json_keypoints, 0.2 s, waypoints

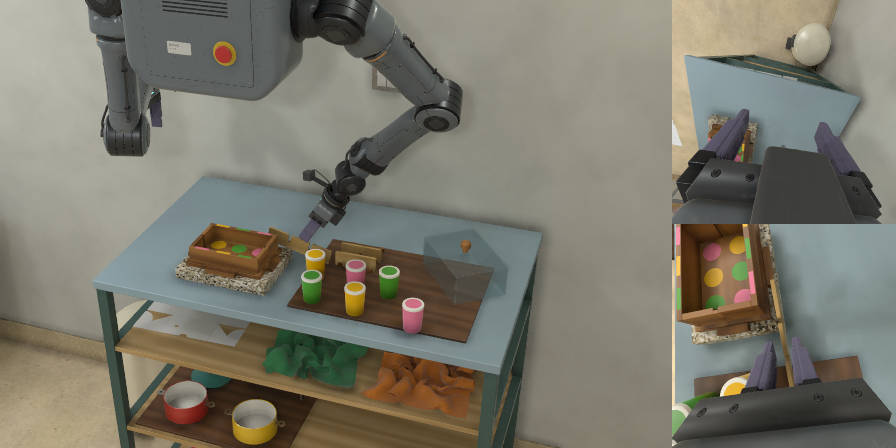R 315 -61 89, -2 54 -84, 100 0 -2, 24. L 386 417 277, 1 -1 -100, 100 3 1, 94. Base. Camera -1598 -791 1288, 82 28 -50, 32 -95 0
{"right": {"points": [316.9, -125.1, 190.0, 292.9, -60.5, 89.3, 336.9, -60.7, 88.3]}, "left": {"points": [385.1, 417.6, 397.4, 442.7, 418.5, 277.7, 328.8, 414.7, 277.1]}, "base": [0.0, 0.0, 0.000]}

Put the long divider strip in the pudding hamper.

{"right": {"points": [314.0, -116.6, 176.6, 291.8, -51.4, 75.9, 335.8, -51.6, 75.6]}, "left": {"points": [385.2, 417.4, 397.6, 442.9, 418.2, 277.9, 329.0, 414.4, 277.3]}, "base": [0.0, 0.2, 0.000]}
